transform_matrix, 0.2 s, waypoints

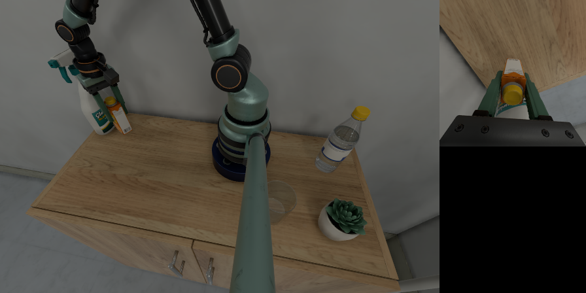R 384 -14 110, 0 0 -100, 53 85 0, 36. Camera -6 384 503, 12 -64 -76, -98 -18 0
matrix: -0.850 0.527 -0.004 0.384 0.527 0.850 0.000 -0.014 0.003 -0.002 -1.000 0.110; gripper: 0.036

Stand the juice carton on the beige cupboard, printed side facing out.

matrix: -0.965 0.262 -0.003 0.388 0.262 0.965 -0.001 0.010 0.003 -0.002 -1.000 0.109; gripper: 0.035
